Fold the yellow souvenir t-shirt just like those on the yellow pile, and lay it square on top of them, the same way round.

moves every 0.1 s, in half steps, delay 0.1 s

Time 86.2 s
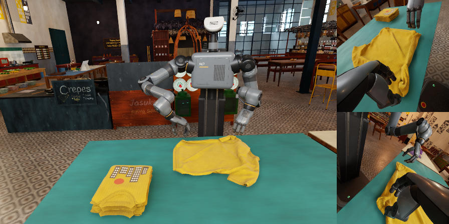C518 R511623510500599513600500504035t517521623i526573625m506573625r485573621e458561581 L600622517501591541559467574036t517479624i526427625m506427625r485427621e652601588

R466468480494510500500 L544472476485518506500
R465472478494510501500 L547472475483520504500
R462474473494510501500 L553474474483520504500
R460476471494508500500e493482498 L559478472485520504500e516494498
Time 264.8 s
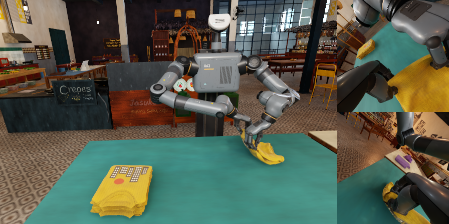C518 R598618495513599501599487501005t517539622i525559625m506561625r487556622e483562507 L600618458513599500599487502003t517460622i525439625m506441624r487447621e672578523

R510478502 L508480500500500502500
R506486500t504531484 L504486500
hold
hold
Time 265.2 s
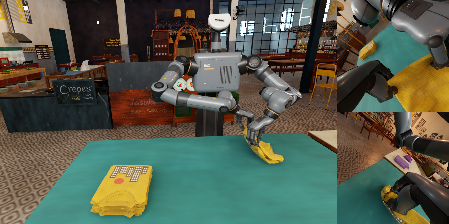C518 R600614495512599501599488501005t517539622i525559625m506560625r487556622e485560505 L601614458512599500599488502003t517460622i525439625m506441624r487447621e674577523

R498500500 L500500500
hold
Rr500497499
hold
hold
R500500500
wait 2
R504492502500500502500 L504492500
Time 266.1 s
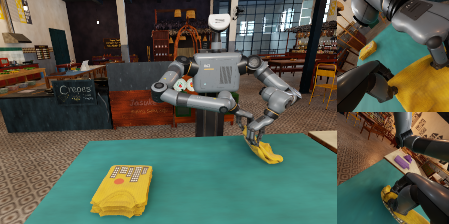C518 R600614495512599501599488501005t517539622i525559625m506560625r487555622e485560505 L601614458512599500599488502003t517460622i525439625m506441624r487447621e674577523

R508484502 L508482500500500502500
R512474500498498504500 L510472500500498504500
R516464499 L514466501502498504500
R518456499500496504500 L518458501500498504500
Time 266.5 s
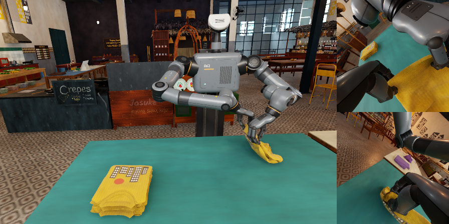C518 R601611495510599501599490502005t517539622i525559625m506560625r487555622e487558503 L602610458511599500599489502003t517460622i525439625m506441624r487447621e675576523

R516452499500496506500 L518454499500498504500
R516452499498498506500 L518452499500498506500
R514450497498498504500e521464479 L518450497500498506500
R512450498500496506500 L518450497500496504500
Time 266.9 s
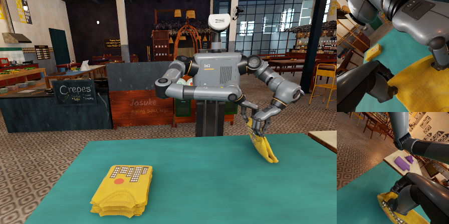C518 R605601494507600500600493504005t517539622i525559625m506560625r487555622e491553499 L606600458507600500600493504003t517460622i525439625m506441624r487447621e678573524

R508450498500496506500 L518450495500496504500
R506450498498494506500 L518450495500494506500m500512495
R504448498498490506500 L518448493500490506500
R502446496500486506500 L518446493500486506500
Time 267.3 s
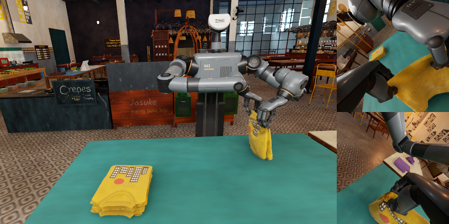C518 R607589494503600500600497507005t517538622i525559625m506560625r487555622e495545495 L610589457503600500600497507003t517460622i525439625m506441625r487447621e680570524

R502444492500484506500 L520444493500486506500r500501500
R500444490498484506500 L522444493498486506500
R500448488498486506500 L520448493498484506500
R497458486498486506500 L518458493500484506500
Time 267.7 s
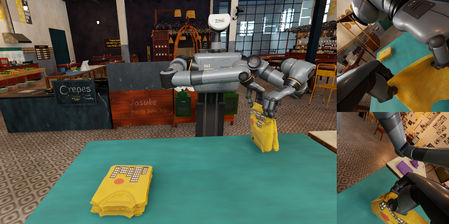C518 R607577492498600499598502519005t517538622i525559625m506560625r487555622e499539493 L614577455498600500598502518003t517460622i525439625m506441625r487448621e683567524

R497466486498484506500 L516466493500486506500
R495474486498482508500 L516474491498484506500
R493480486496482508500 L516480491498480504500
R493484484494480508500 L516484493498480504500
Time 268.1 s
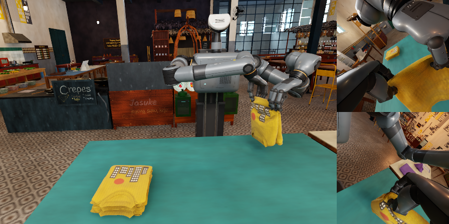C518 R606569489494600498595507530005t517538622i525559625m506560625r487555622e503535491 L617569453494600498595507530003t516460622i525439625m506441625r487448621e684566525

R491484482494480508500 L514484493496480506500
R489486482496480508500 L514486493496480506500
R489488480496480508500 L512486492496480504500
R489488480494480508500 L512490492498480504500i498523490
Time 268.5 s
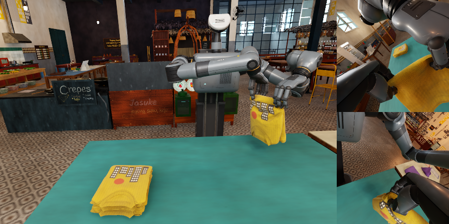C518 R604566485488599493589513544004t518538622i525559625m506560625r487555622e507532490 L621566452490599495589511544002t516459622i525439625m506441625r487448621e686566529

R487490479494480508500 L510490492498480506500
R487492479496480508500 L510492494496480506500
R489492480496480508500 L510492496496480504500
R489492480494480508500 L508492496498480504500
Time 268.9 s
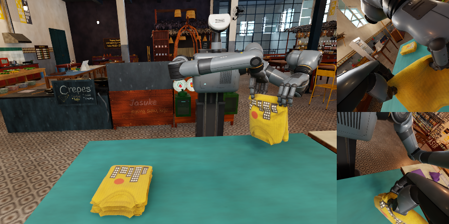C518 R601564480484598488580520556004t518538622i525559625m506560625r487555622e510529489 L623564450487599491581515557002t515459622i525440625m506441625r487448621e687567532

R489494478492480508500 L508492496496480504500
R489496478492480508500 L508494496496480504500
R489494478492480506500 L506494496496480504500
R489494478492480504500 L506494496494480504500
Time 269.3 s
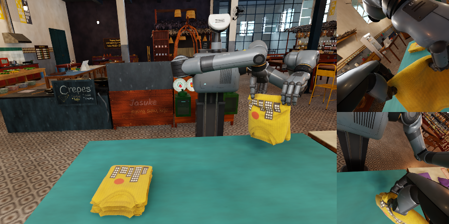C518 R599562475481596481569527567004t518538622i525559625m506560625r487555622e514526489 L625562449486598487571519568002t515459622i525440625m506441625r487448621e688568535

R487494479492480506500 L506494498494480502500
R487494479492480506500 L504494498496480502500t507470485
R489496476492480506500 L504496498496480504500
R489498476492480506500 L504498498496480504500
